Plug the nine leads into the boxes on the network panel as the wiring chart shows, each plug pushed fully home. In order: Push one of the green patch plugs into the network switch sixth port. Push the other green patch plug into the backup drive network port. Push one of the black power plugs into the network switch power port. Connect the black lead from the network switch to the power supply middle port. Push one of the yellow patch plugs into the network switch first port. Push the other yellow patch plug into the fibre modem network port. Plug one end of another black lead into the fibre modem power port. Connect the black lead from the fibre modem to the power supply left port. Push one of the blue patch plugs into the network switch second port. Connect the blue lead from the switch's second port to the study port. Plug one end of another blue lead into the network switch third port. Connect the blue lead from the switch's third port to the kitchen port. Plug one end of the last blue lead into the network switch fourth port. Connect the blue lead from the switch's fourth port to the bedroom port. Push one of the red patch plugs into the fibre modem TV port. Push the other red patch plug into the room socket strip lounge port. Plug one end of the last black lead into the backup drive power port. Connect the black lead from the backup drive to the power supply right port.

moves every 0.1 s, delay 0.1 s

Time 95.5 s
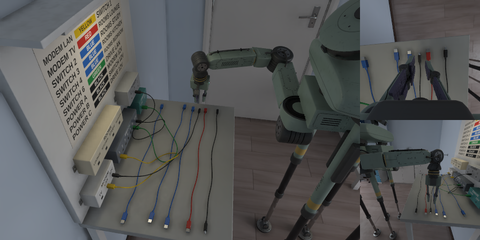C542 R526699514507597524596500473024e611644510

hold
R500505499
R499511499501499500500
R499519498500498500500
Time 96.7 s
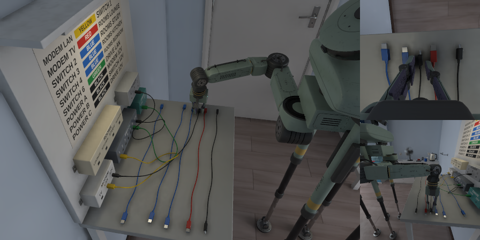C542 R525718513506597525597500477024e610653512

hold
R500501500500500500476
hold
hold
hold
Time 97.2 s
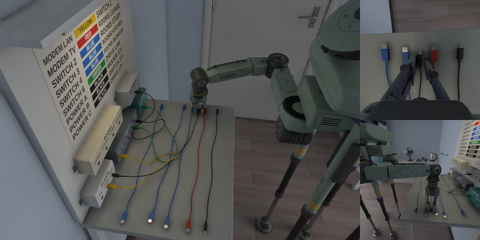C542 R525718513506597525597500477017e610653512

hold
hold
hold
hold
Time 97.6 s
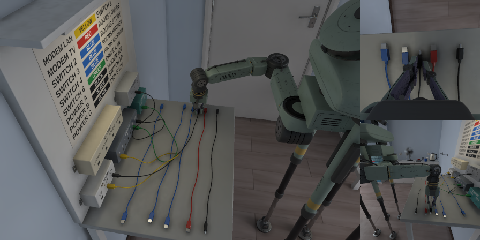C542 R525718513506597525597500477011e610653512

R500495500
R500488500500499500500
R500475500500496500500e503484497
R499463499500492500500
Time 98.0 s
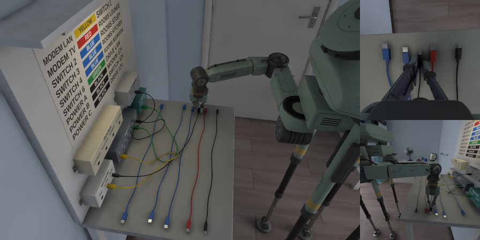C542 R525716513506597525597500478011e611652512

R494459495500487500500
R489462491500484500500
R482468486500482499500
R477473483500481499500
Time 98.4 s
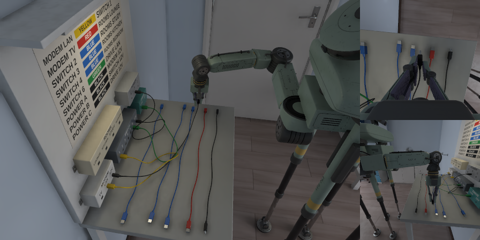C542 R523699511501597526600500495011e611645511

R476476482501481500500e481489497
R475476482501481501500e482488496
R475476481500481500500
R475477482500481500500
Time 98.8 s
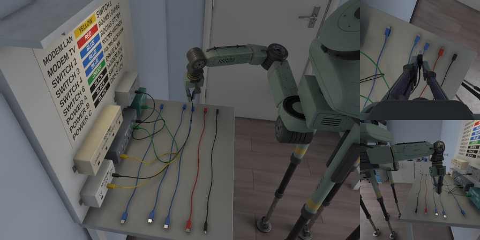C542 R512688503494596526597500524011e603640509

R475476481500481500500
R475476481500481501500
R475476481500481501500
R475477482500481500500e479491493
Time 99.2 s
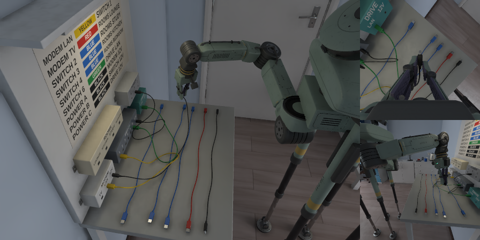C542 R501677495487596523586500550011e594638508

R475477483500481500500
R474475482500480501500
R475477481500481501500
R475479481500481500500
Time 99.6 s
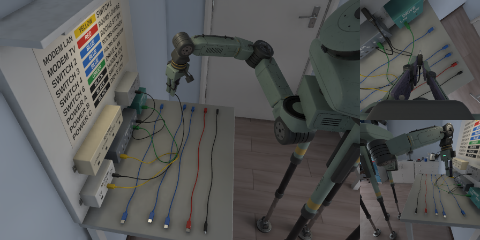C542 R490667487481596518568500573011e584634505

R472483480500481500500
R471489480501481501500e475497489
R469497481501481501500e475500489
R469504483500482501500e475505490
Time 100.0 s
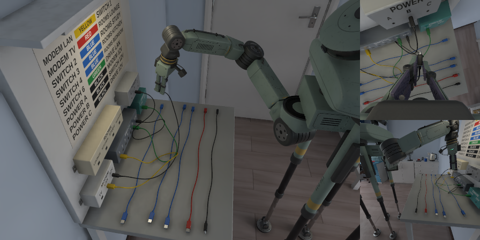C542 R478660479477596512544500590011e572633500

R469514490500484501500e477512493
R471520498500487501500e480515495
R475518501500491501500e485512496
R482511502500495501500
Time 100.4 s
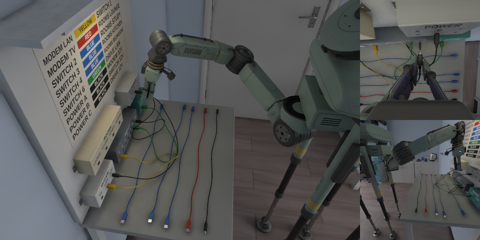C542 R465664474474596506521500598011e562637496

R490505502
R495501502
hold
hold
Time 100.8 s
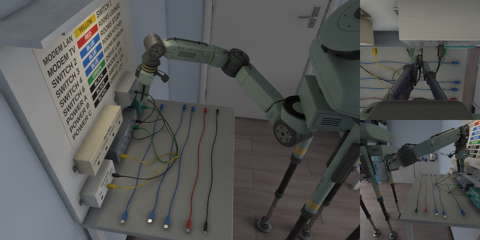C542 R460667475473596505517500599011e558639495

hold
R499500500
R498500500
R497500501
R496500501
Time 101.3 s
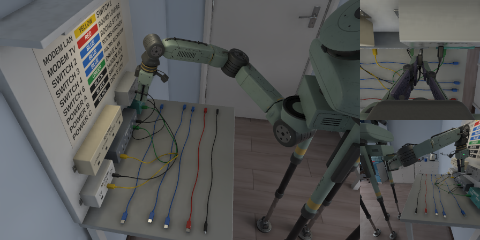C542 R459667475473596505517500599011e558639495

R495500501
R495500501
R495500501
R495500501
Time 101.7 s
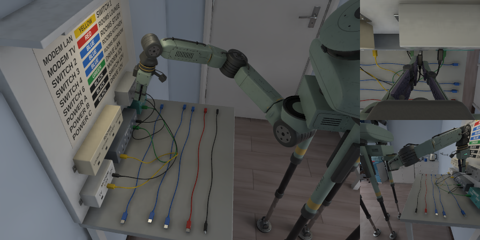C542 R457667475473596505517500599011e556639494

R494500501
R493500501
R492500501
R492501502
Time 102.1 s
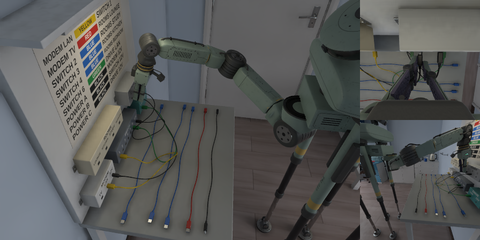C542 R456667476474597504517500599011e554639492

R491501502
R490501502
hold
R493501501
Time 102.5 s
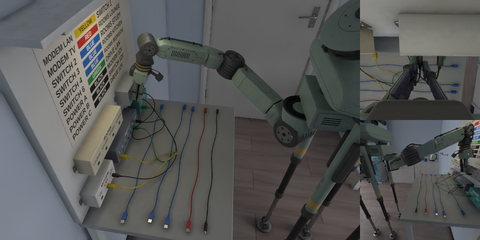C542 R454667476475597504517500599011e553639491

hold
hold
R496500501
R499500500500500502510
R500500500
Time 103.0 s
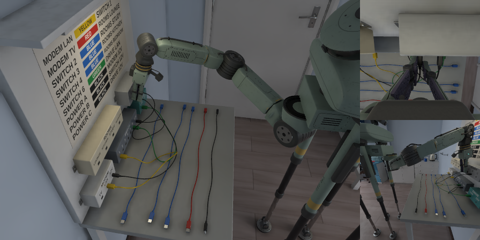C542 R454667476475597504517500599011e553639491

hold
hold
hold
R502497500
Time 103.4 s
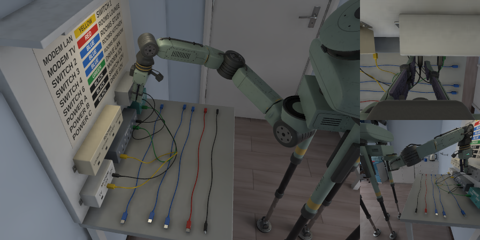C542 R454667476473596504517500599021e553639492

R506492499
R513486498e510490503
R520482496500498500503
R526481492500494500500
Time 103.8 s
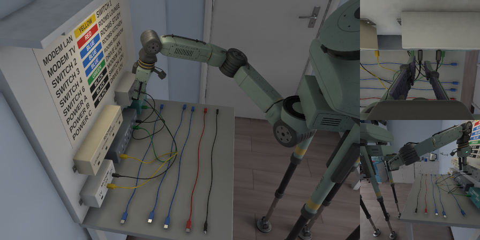C542 R458663475473596505516500599021e556638493

R530485486500491500500
R525495475500487500500e513498508
R516504465500484499500
R508511458500483499500
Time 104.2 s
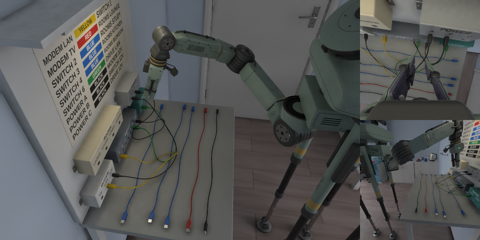C542 R469658467472596501501499600024e563636497

R504516453499481499500
R503517452499481499500e486510495
R503517451500481499500e485507493
R503517452500481500500e483509492
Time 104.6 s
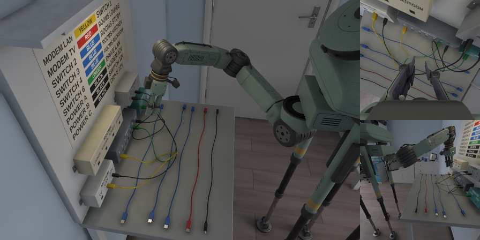C542 R471665447474596493474500596024e559640496

R502517453499481500500e481510490
R502518453500482499500e480510488
R502517453500482499500e478511486
R502517453499481500500e479509485
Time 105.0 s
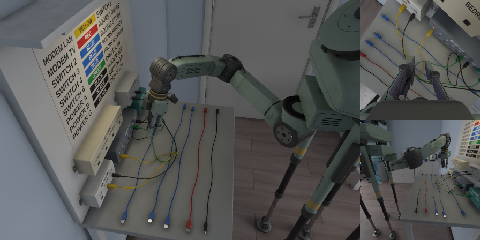C542 R472673426478597487448499585024e551643491

R502517454499482500500
R503517452500482500500
R502517452500482500500
R502517453500481500500e478509477
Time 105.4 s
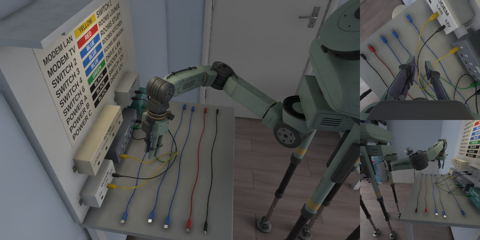C542 R473680405482597481426500568024e541647484

R502517454500482500500e479509476
R502516454500482500500e479510474
R502517453499482500500e479509471
R502519455499482500500e481510471
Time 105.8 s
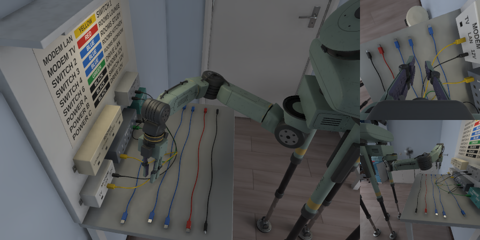C542 R474687385489597477410500544024e531652473

R502521462500483500500e484513474
R501522473500487501500e489513482
R500521484500491501500e494511490
R500514493499495500500
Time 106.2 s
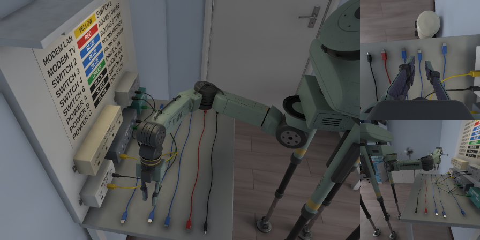C542 R474697370494597475403500523024e524656461

R501508498
hold
R500500500
hold
hold
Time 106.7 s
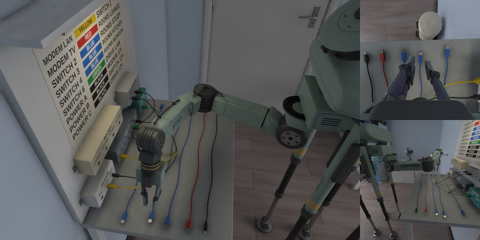C542 R474700369495597474402500521024e523659461

R500504501
R500510501
R500519502
R500525502
R500528503e501513504
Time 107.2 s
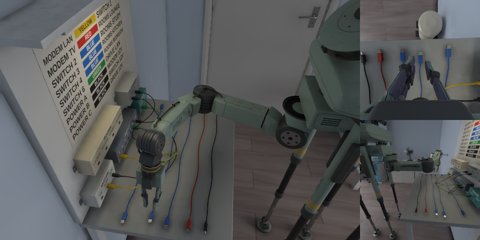C542 R474704370495597474402500521024e523662461

R500526502e502510505
R500521501
R500516500
R500511500
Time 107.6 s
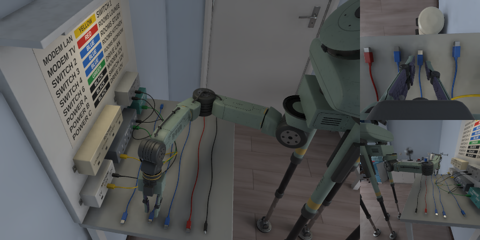C542 R474715370495597474402500521024e524667463

R500505500
R500502500
R500501500501499500476
hold
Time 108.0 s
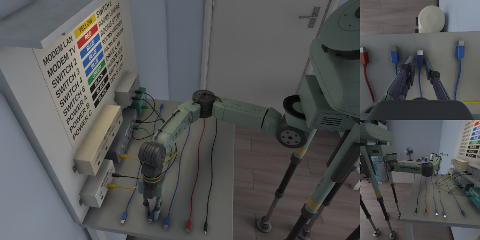C542 R474718370495597474402500521024e524668463

R500501501500500501500
hold
hold
hold
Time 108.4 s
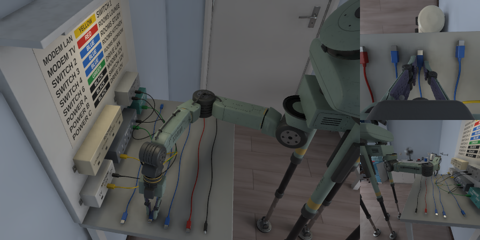C542 R474718371494597475402500520015e524668463

hold
hold
R500495500
R500488500500501500500
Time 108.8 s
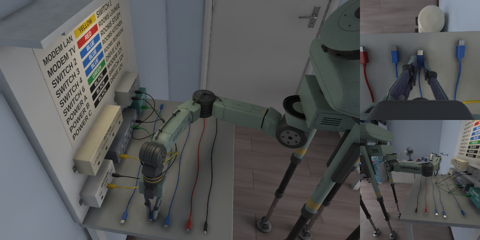C542 R474718370494597475402500520014e524668463

R500477502500505500500
R499469504500510500500e502482503
R498467509500514500500e503478504
R498469514500517499500e507479510
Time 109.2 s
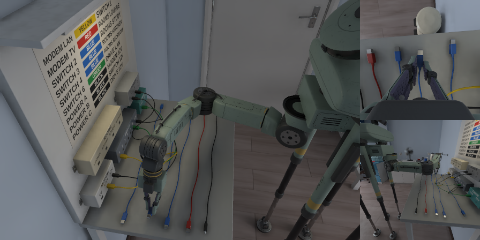C542 R474709371492597475404499528014e524664464

R497475520500519499500
R495481525500520500500
R494487528500519500500
R494491531500519500500
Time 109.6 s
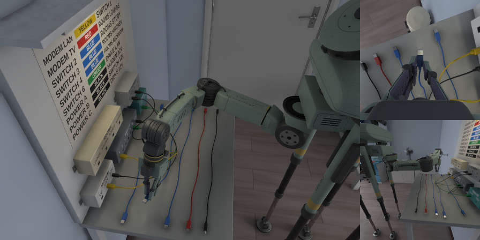C542 R473698380486597478415500553014e528656469

R494494532500519500500e513492518
R494495532500519500500e514491518
R494496532500519500500
R493498533500520500500
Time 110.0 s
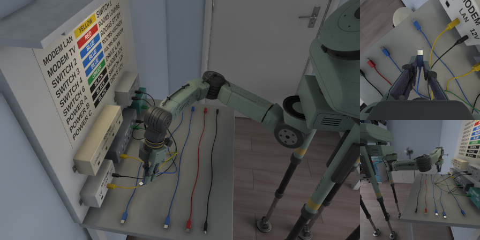C542 R470695393480596482433500574014e533653476

R493498532500519500500
R494498532501519500500
R494498531501519500500e512491511
R493499532500519500500
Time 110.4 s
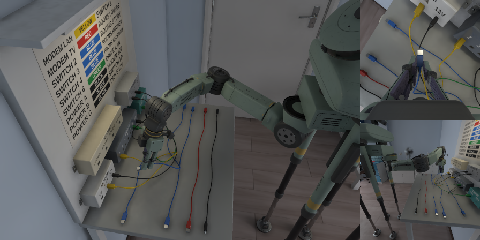C542 R468694407476596489458500591014e539652483

R493499531500519500500
R493500532500519501500
R491503530501519501500
R489508527500519500500e504497503
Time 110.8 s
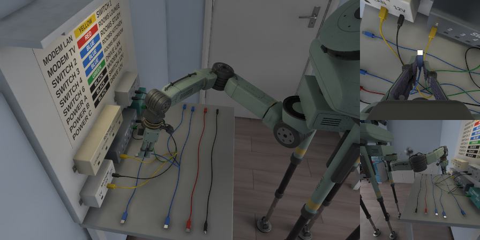C542 R465693421473596496486500599014e543650487

R483516521500518500500
R479521513500515500500
R479518506501510500500
R483510503501505501500
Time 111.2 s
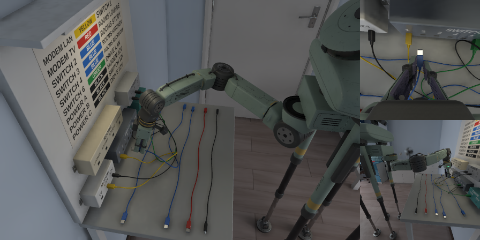C542 R458700430474596503512500599014e542651486

R490504501500502501500
R496501500
hold
R500500500
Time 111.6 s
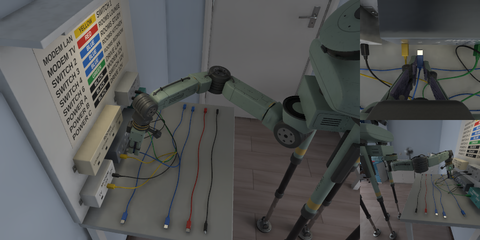C542 R453702431473596505517500599014e540653484

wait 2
R499500500
R497500500
R496500501
R495501501
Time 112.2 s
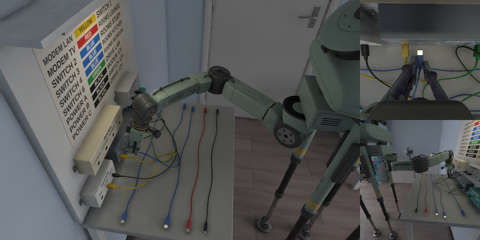C542 R452702431473596505517500599014e539653484

R495500501
R494500500
R494500501
R495500501
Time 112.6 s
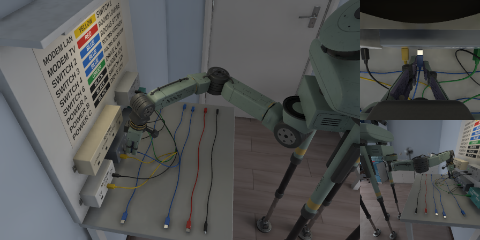C542 R450702432473596505517500599014e538653482

R494500501
R493500501
R493500501
R492500501
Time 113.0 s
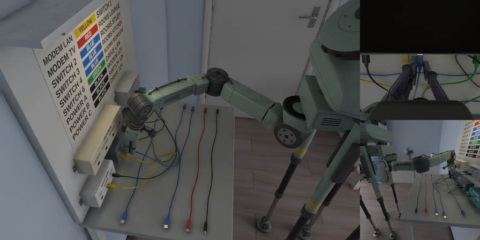C542 R448702432474596505517500599014e537654481

R491501502e498497497
R491501502
R493501501
hold
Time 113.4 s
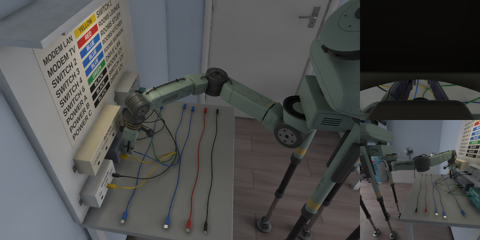C542 R446702432475597505517500599014e536653480

hold
R497500501
R499500500500500502510
R500500500500500502500
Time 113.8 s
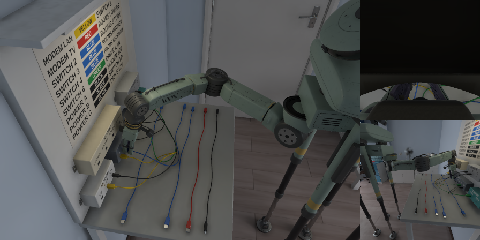C542 R446702432475597505517500599014e536653480

hold
hold
hold
R502497500
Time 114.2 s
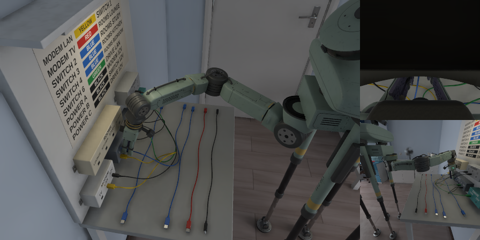C542 R446702432473596505517500599024e537653480

R506492499
R513486498500501500500
R520481497500502500500
R527479498500504500500
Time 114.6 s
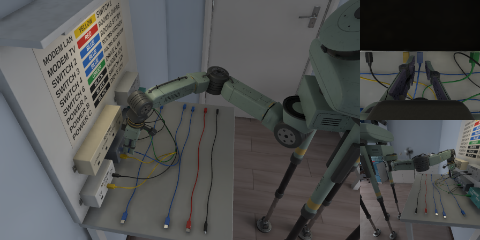C542 R449699432473596505518500598024e538651482

R532477501500508500500e517481512
R531474509500512499500
R526470519500514499500
R521467528499516499500
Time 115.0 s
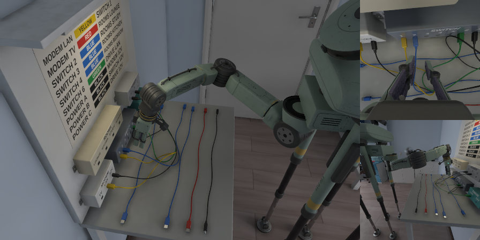C542 R462689433473596508528500596024e545644487

R517466532500517499500
R516464534500517499500e520479507
R516464535500517499500e521478506
R517467537500517499500e521481506
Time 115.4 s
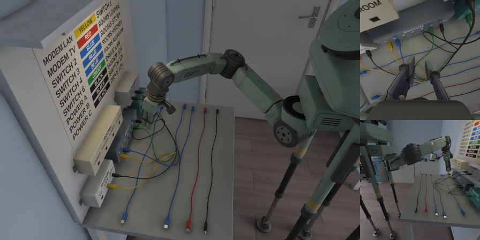C542 R470674446476596514551500586024e554637491

R517473538500517499500e521485506
R518480541500518500500e523489509
R520489544500518500500e525493511
R521500545500517499500
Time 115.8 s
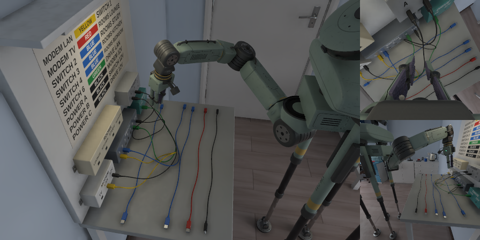C542 R478662462481596519571501570024e564630494

R521509545500517499500
R520517544500518500500
R519523541500517500500e523508513
R518526541501517499500e523509512
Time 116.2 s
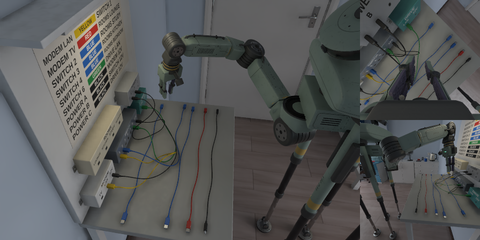C542 R487665481487597522587501549024e575632501

R518527542501517499500e521511511
R518527540500517500500e521513511
R519527540500517500500e520513510
R520528541500517500500e520513509
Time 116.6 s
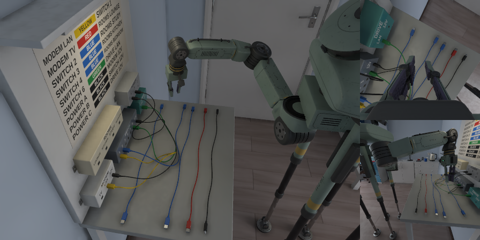C542 R495676499493597525597500526024e584637506

R518528541500517500500e516512507
R517528538500517500500e513512506
R515529533500516500500
R511528523500512500500
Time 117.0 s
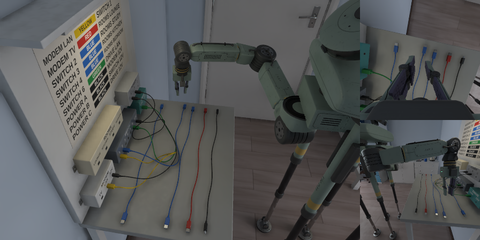C542 R503689517500597526600500500024e592643509

R506524513500508500500
R503516506501504500500
R501507502
R500503500
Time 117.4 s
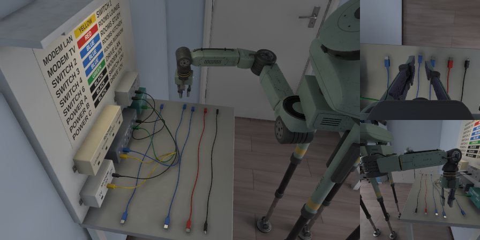C542 R506699523503597525599500487024e594648511

R500501500500500500500
hold
hold
R499504499500501500500
